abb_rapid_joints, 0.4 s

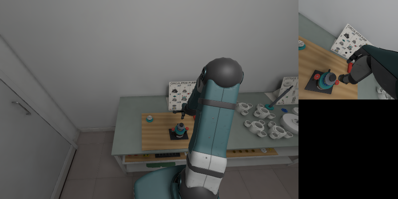R joints 24 34 127 -19 1, 509 -179 1069, 1 0 -100, 91 -41 0, 29, tips 15 16 124, 15 77 125, 6 44 74. Torso joints 857. Camera 18 158 1809, 67 -12 -73, -18 -98 0
MoveAbsJ [23.5,34.0,127.5,-18.8,0.5], vmax, fine, tool0;
g_MoveTo 29.3;
Set_thumb [15.2,16.1,124.4];
Set_index [15.2,77.2,125.3];
Set_middle [6.1,43.6,74.4];
Set_torso [857.2];

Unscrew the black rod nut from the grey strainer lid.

MoveAbsJ [24.5,33.7,127.3,-17.9,0.3], vmax, fine, tool0;
g_MoveTo 29.9;
Set_thumb [15.3,16.0,124.4];
Set_index [15.0,77.7,125.3];
Set_middle [6.3,43.6,75.0];
